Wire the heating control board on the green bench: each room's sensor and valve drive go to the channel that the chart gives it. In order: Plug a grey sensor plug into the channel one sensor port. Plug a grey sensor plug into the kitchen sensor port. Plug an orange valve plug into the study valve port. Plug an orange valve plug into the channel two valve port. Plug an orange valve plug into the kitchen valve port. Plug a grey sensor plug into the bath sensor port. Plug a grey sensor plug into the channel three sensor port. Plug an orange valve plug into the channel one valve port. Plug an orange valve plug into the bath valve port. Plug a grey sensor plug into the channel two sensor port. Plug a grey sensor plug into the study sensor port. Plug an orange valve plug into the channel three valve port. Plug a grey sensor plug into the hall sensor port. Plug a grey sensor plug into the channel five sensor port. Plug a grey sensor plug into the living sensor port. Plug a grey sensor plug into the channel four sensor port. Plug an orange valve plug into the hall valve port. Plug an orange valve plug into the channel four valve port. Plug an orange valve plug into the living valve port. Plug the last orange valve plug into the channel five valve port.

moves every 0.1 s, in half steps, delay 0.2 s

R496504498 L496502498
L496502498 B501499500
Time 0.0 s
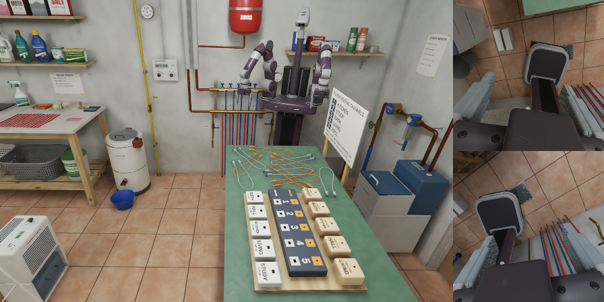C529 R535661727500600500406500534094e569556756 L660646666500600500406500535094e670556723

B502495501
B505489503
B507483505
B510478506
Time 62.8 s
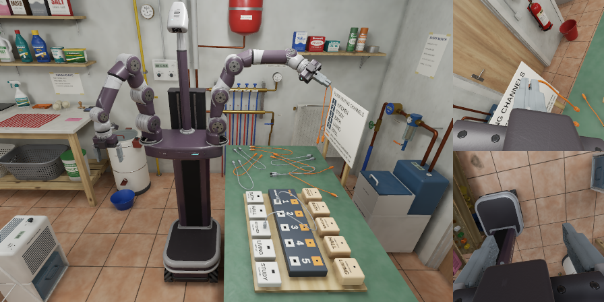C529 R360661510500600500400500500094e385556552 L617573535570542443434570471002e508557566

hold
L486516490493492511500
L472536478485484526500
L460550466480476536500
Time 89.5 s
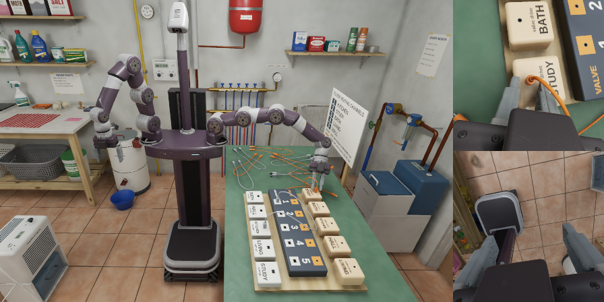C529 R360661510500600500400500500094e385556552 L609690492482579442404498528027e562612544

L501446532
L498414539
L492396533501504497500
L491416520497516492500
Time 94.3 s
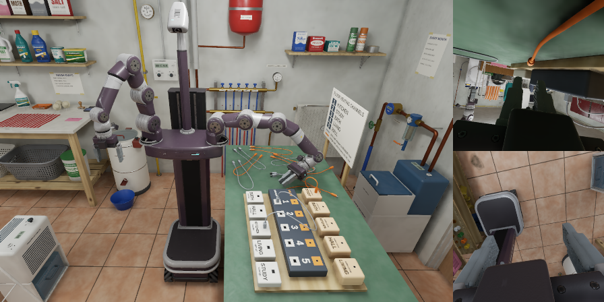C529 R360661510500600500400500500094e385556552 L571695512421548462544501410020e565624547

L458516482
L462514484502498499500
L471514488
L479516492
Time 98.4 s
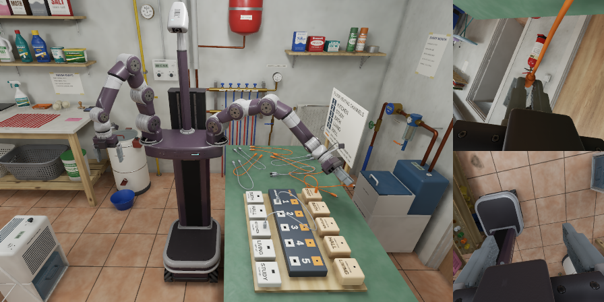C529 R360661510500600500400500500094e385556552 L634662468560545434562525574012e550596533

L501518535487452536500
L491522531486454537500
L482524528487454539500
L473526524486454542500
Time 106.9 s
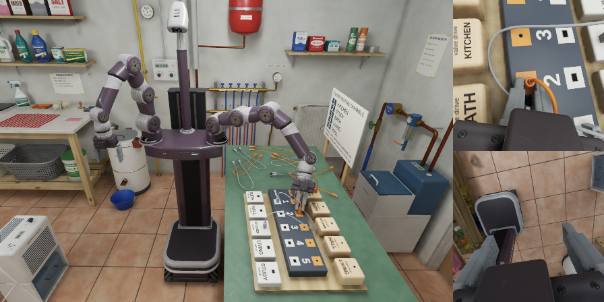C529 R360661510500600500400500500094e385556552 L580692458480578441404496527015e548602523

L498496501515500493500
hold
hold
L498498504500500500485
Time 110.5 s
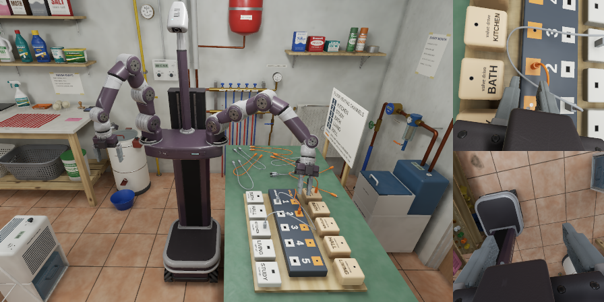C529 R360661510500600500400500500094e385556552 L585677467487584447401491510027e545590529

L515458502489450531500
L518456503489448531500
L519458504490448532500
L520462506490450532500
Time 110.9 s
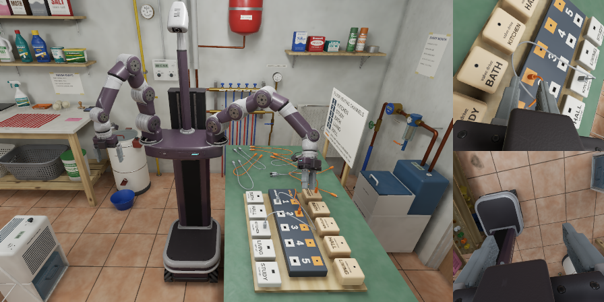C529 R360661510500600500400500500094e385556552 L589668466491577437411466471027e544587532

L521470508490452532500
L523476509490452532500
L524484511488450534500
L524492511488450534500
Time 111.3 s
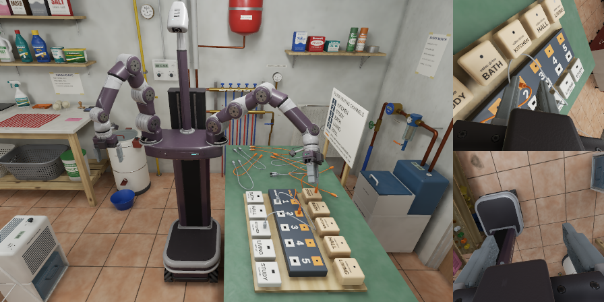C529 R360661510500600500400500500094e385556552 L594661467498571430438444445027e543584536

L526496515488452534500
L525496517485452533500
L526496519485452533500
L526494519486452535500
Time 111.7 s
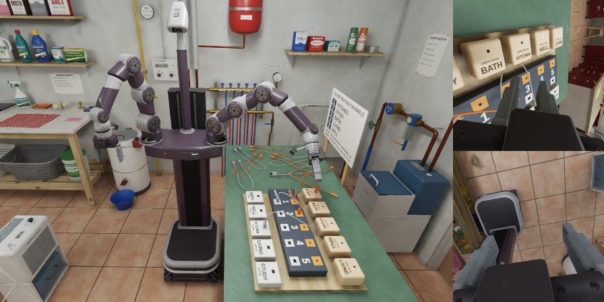C529 R360661510500600500400500500094e385556552 L600660470507566425477428435027e544583538

L527496521486452535500
L527496523484454534500
L526496526484454534500
L527496528484454534500
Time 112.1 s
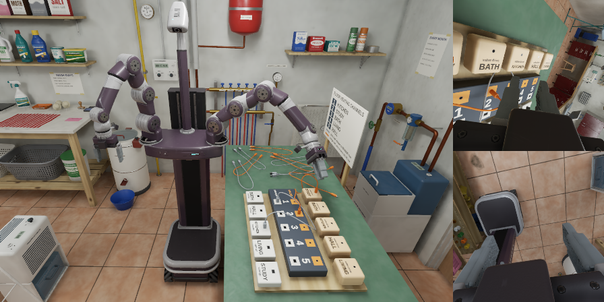C529 R360661510500600500400500500094e385556552 L606659474518561423519421442027e544582541

L525496529484454534500
L526496531481454533500
L526496533481454533500
L524496534481454533500
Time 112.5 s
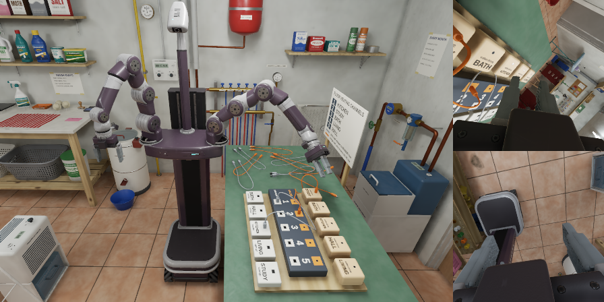C529 R360661510500600500400500500094e385556552 L612659479529558424556425464027e545582543

L522496536481454533500
L523498537478454533500
L523502540478454533500
L521506541478454533500
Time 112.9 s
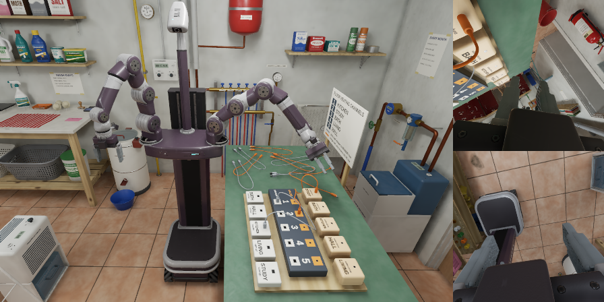C529 R360661510500600500400500500094e385556552 L618659487540556427580440498027e545581546

L519520542477454531500
L518536543477454531500
L516552544477454531500
L517560546476454529500
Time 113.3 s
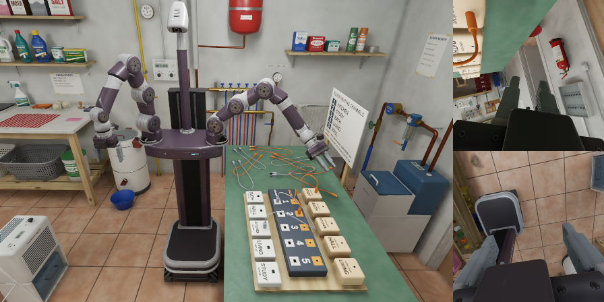C529 R360661510500600500400500500094e385556552 L623663495550555434586464535027e546581548

L514564545477456527500
L511562540481462522500
L510572534486472516500
L512582530490482511500
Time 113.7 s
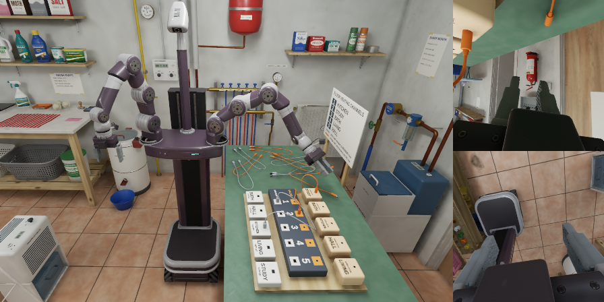C529 R360661510500600500400500500094e385556552 L626676504558557442575490566027e550587549

L512580523494490506500
L511566517
L504538510
hold
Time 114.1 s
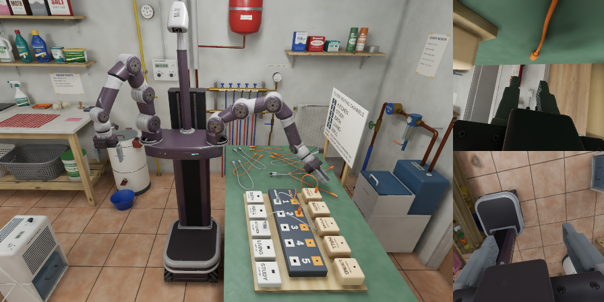C529 R360661510500600500400500500094e385556552 L629692510561558445567501574027e557599550

hold
hold
L500498500
hold
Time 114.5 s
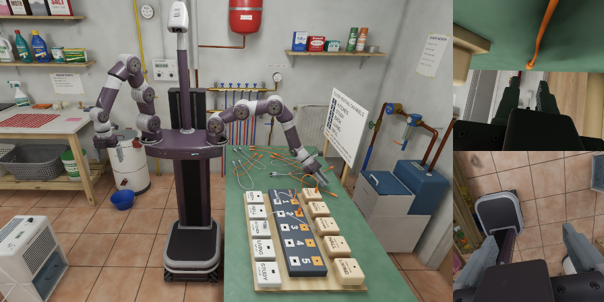C529 R360661510500600500400500500094e385556552 L629695511561557445567500574027e559603550

L507502493
L520508483500504500500
L529514475500506500500
L531516474500506500500
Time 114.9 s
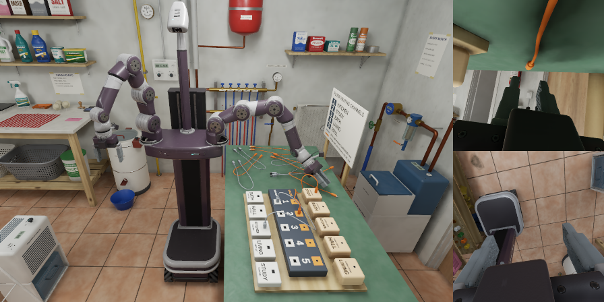C529 R360661510500600500400500500094e385556552 L631696510561557445567500574027e559604550

L526516477
L515516483500504500500
L510514489
L506514494
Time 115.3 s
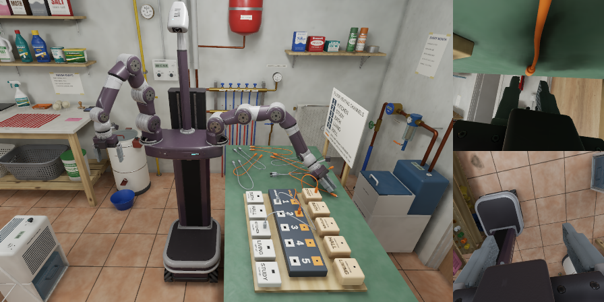C529 R360661510500600500400500500094e385556552 L637700504558558443570500571027e562611548

L504514495
L503512498
L500508500499500498493
hold
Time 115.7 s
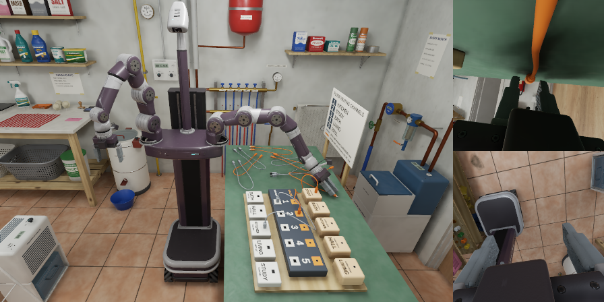C529 R360661510500600500400500500094e385556552 L639704503558558442571500571027e563616547

hold
hold
L498498501502500499480
hold
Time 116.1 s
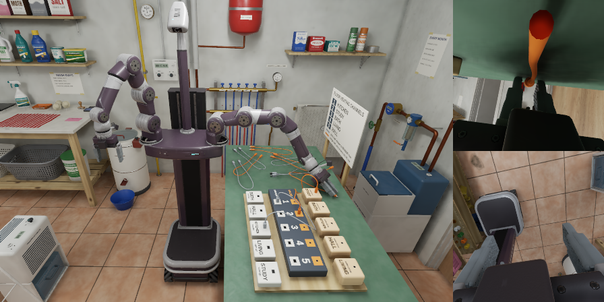C529 R360661510500600500400500500094e385556552 L639704503558557442571500571020e564617547

hold
hold
L493482507
L485456517503500501500
L475430528504504500500
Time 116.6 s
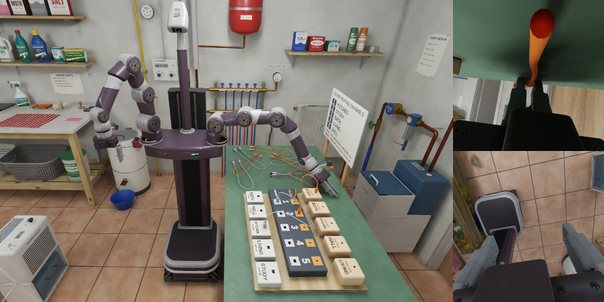C529 R360661510500600500400500500094e385556552 L639704503558557442571499571012e564617547

L467416537506506498500
L459412544511510498500
L455416549514514496500
L453420553517518494500
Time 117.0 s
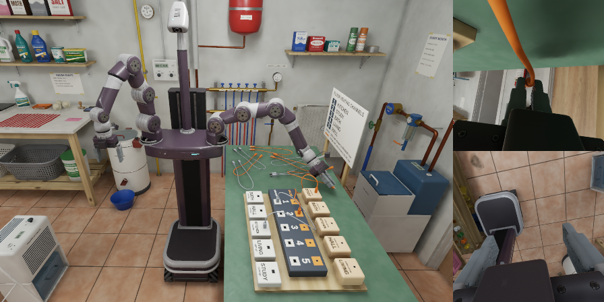C529 R360661510500600500400500500094e385556552 L636695507558558443572497570012e560604550

L451424557519520493500
L449424558521524489500
L449424558525526487500
L449424558526528486500
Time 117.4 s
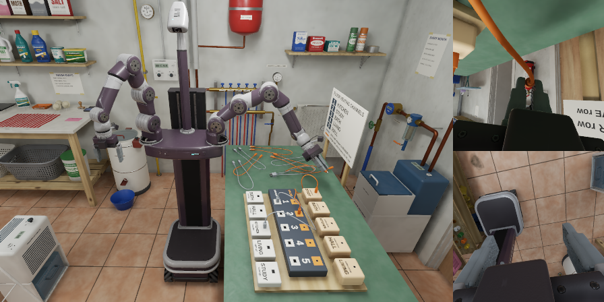C529 R360661510500600500400500500094e385556552 L626675519555562444579485560012e551586558

L449426558530530484500
L449424558532530483500
L451422557534530479500
L456418554536532478500
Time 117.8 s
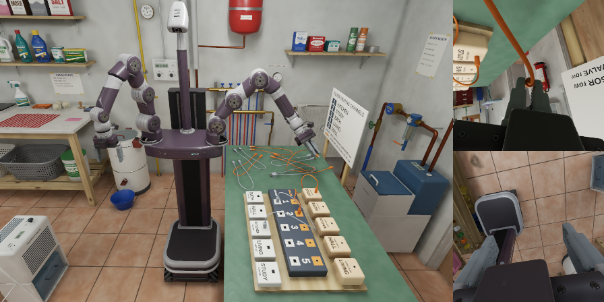C529 R360661510500600500400500500094e385556552 L617662530552566445585469543012e538572564

L460414549539532476500
L464410544541530474500
L471406540541528472500
L477402535540526470500
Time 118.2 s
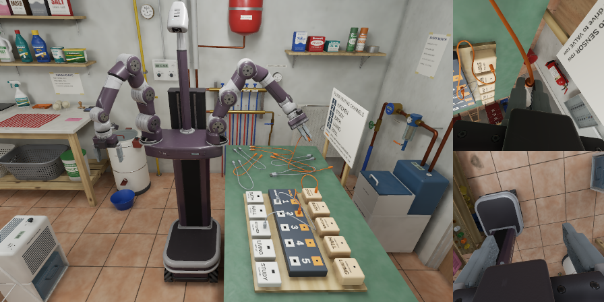C529 R360661510500600500400500500094e385556552 L607643543552570452583445509012e521561567

L481398531540524470500
L484396527537520469500
L486392523533516470500
L488390519529512470500
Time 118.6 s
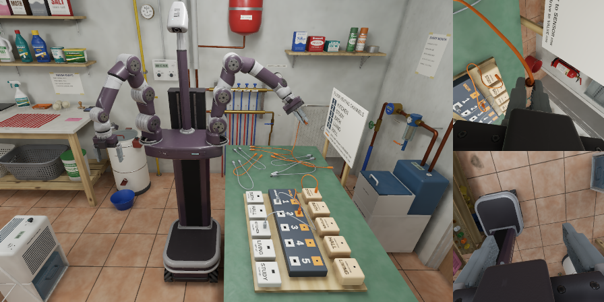C529 R360661510500600500400500500094e385556552 L602626550558571460570431480012e504555567

L493390516526508470500
L497390511519504469500
L502388506512502471500
L506388498508502471500
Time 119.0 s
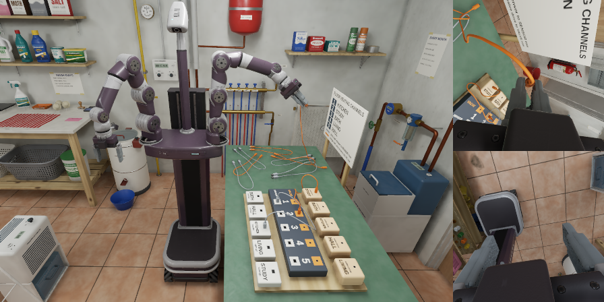C529 R360661510500600500400500500094e385556552 L599600555571563470548425455012e490553565

L515390490505504471500
L527398479504508472500
L540408463501510476500
L557428448500512481500
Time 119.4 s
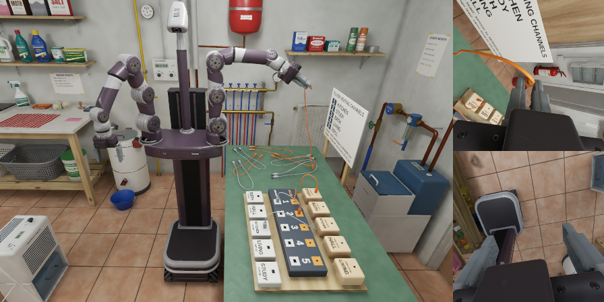C529 R360661510500600500400500500094e385556552 L600580555581551472533420449012e485553564

L569450437500516486500
L577472430500518488500
L578488429499516491500
L572496434497514492500
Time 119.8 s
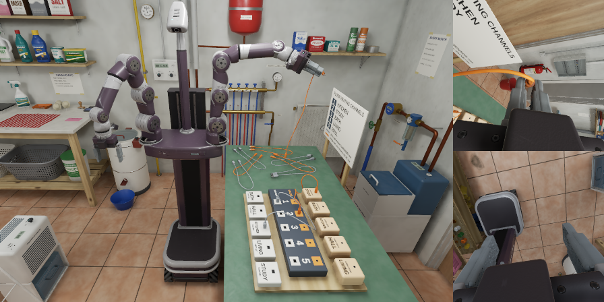C529 R360661510500600500400500500094e385556552 L612562545586539465515417446012e495553565

L561498443497512492500
L542498457498510494500
L518498479
hold
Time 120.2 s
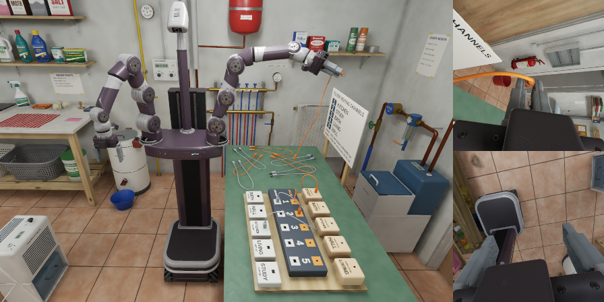C529 R360661510500600500400500500094e385556552 L625560533584535458507417445012e512557563

hold
hold
hold
L500502500
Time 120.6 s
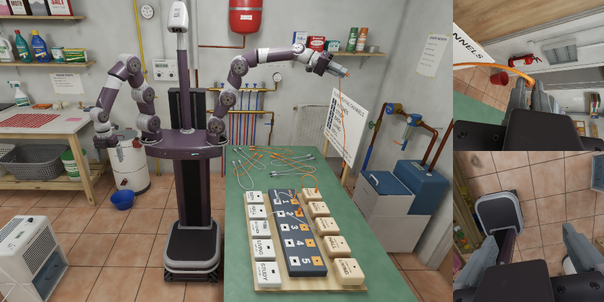C529 R360661510500600500400500500094e385556552 L629560529583533455503416445012e515558562

hold
hold
L497498499
hold
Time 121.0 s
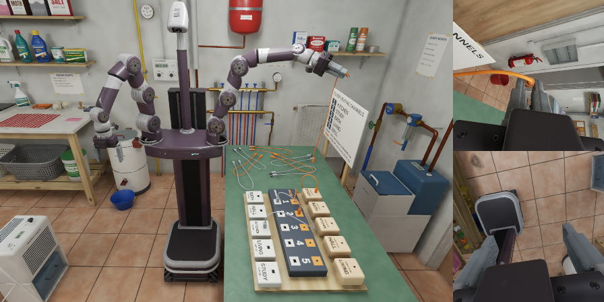C529 R360661510500600500400500500094e385556552 L630560529583533455503416445012e515558562

hold
hold
hold
L498498501
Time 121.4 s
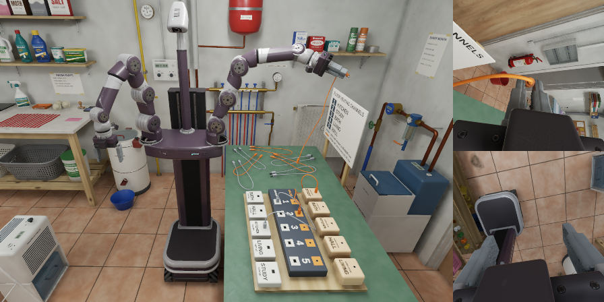C529 R360661510500600500400500500094e385556552 L629560529583533455503416445012e515558562

hold
hold
hold
hold
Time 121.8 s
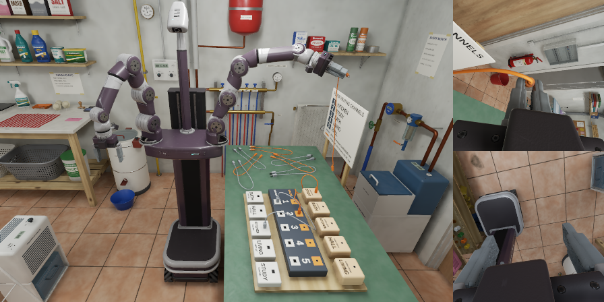C529 R360661510500600500400500500094e385556552 L630560529583533455503416445012e515558562

hold
hold
hold
hold
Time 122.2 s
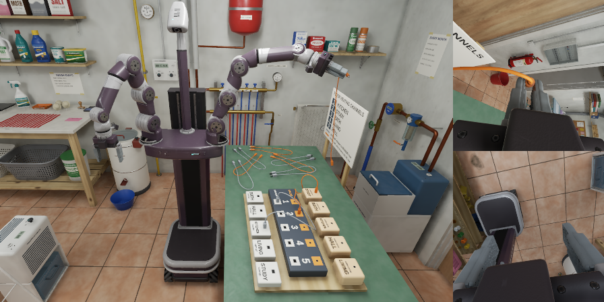C529 R360661510500600500400500500094e385556552 L630560529583533455503416445012e515558562

hold
hold
hold
hold
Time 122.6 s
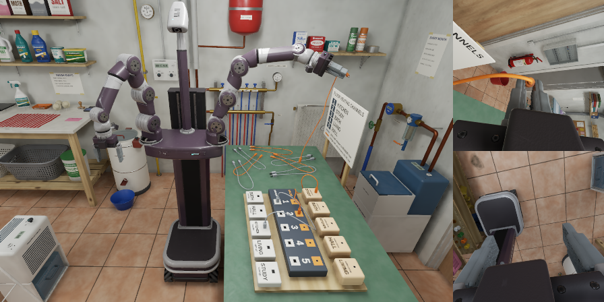C529 R360661510500600500400500500094e385556552 L630560529583533455503416445012e515558562

hold
hold
hold
hold
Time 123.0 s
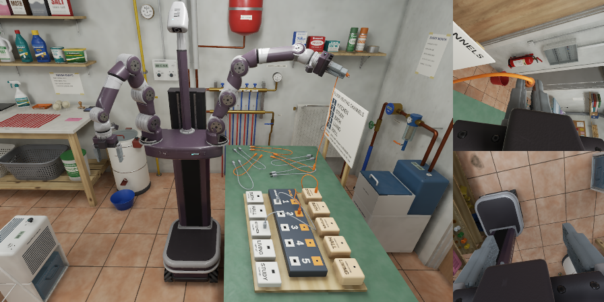C529 R360661510500600500400500500094e385556552 L630560529583533455503416445012e515558562

hold
hold
hold
hold
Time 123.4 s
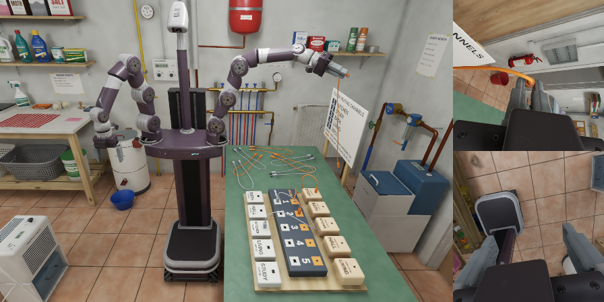C529 R360661510500600500400500500094e385556552 L630560529583533455503416445012e515558562

hold
hold
hold
hold
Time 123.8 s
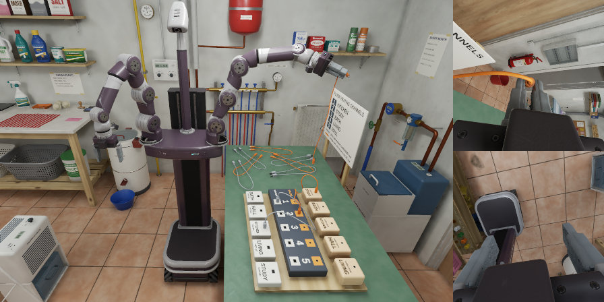C529 R360661510500600500400500500094e385556552 L630560529583533455503416445012e515558562

hold
hold
hold
hold
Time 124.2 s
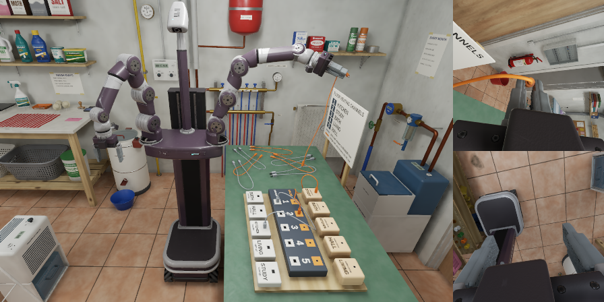C529 R360661510500600500400500500094e385556552 L630560529583533455503416445012e515558562

hold
hold
hold
hold
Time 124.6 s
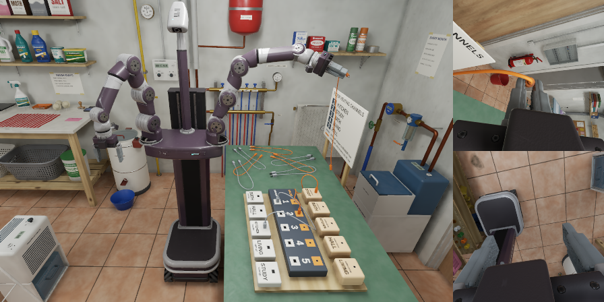C529 R360661510500600500400500500094e385556552 L630560529583533455503416445012e515558562

hold
hold
hold
hold
